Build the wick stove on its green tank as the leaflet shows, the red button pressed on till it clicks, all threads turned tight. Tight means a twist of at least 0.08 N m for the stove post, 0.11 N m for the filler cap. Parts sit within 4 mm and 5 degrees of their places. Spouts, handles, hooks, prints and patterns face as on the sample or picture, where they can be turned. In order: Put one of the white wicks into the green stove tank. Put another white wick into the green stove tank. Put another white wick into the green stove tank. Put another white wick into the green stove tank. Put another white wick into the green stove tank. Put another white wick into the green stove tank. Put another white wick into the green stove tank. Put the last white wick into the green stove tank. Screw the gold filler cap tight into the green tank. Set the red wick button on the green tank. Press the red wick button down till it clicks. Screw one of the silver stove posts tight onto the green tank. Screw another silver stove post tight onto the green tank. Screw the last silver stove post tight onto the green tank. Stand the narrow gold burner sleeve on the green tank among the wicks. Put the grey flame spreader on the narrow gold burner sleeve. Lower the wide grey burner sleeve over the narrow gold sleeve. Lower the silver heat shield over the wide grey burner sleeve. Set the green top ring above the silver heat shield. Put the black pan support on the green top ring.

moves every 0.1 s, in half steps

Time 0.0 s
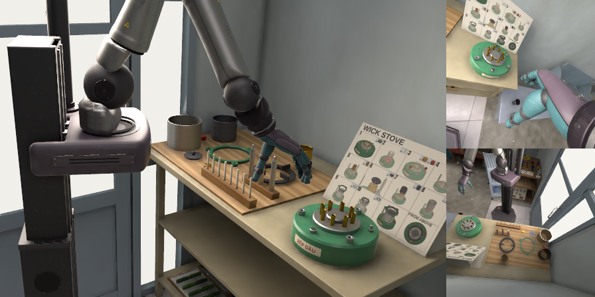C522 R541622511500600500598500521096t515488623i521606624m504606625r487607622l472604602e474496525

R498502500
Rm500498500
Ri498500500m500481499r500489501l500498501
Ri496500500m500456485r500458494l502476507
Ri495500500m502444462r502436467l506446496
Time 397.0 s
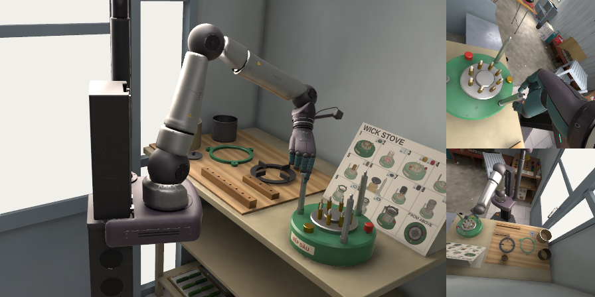C522 R569647570500600500504500400014t515526624i515567625m506543566r490541558l479539554e490556573

R500502498498354500500t500501500m500500507l500500503
R500502500500352498500i500499500m500500505r500498503
R498500502500356498500m500501504r500498503l501500502
R498500502500362498500r500499503
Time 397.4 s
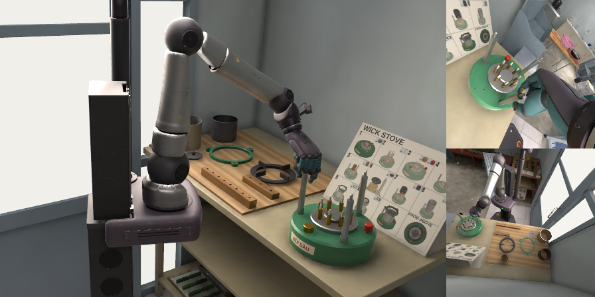C522 R569647570499600501574501433014t515526624i515568625m507543572r490539563l478539557e476551558

R498500500498382498500r500500502l500500502
R500500498500404498500m500500501l500500502
R500500498500424498500r500501501
R501500496500434498500r500501501
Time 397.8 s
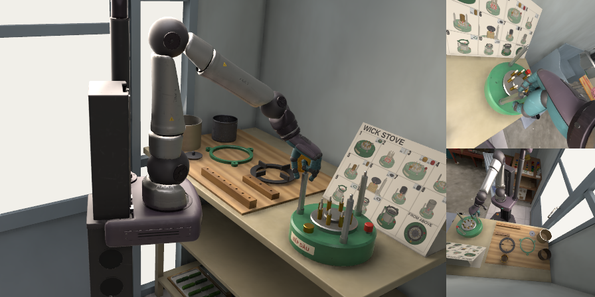C522 R569647570499600500598501480014t515527624i515567625m507543574r490539565l478539559e469551550

R500500498500438498500
R500500498500438498500
R500500498500440498500
R500500498500440498500
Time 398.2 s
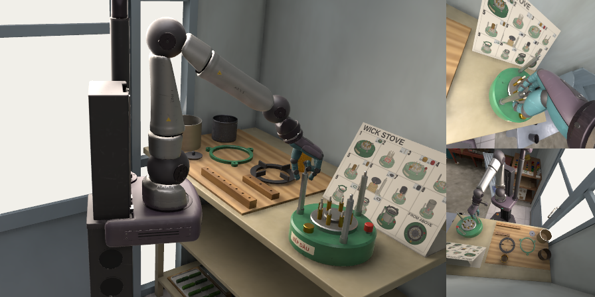C522 R569647570499600500598501518014t515527624i515567625m507543574r490540566l479539559e468551549

R502500498500440498500
R502500500500438498500
R502500500500430498500
R502500500500418498500e554504556
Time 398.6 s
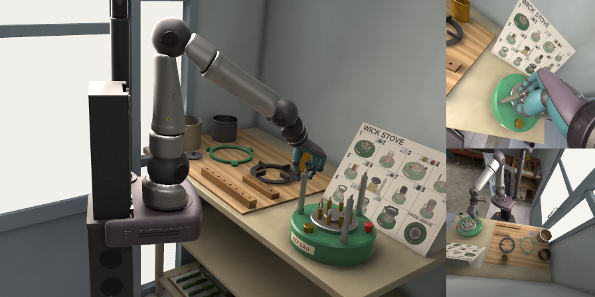C522 R569647570499600499589501545014t515527624i515567625m507543574r490540566l479539559e472551553

R500500500502408498500
R502498502502392498500
R502498502502376498500
R500500500502362498500
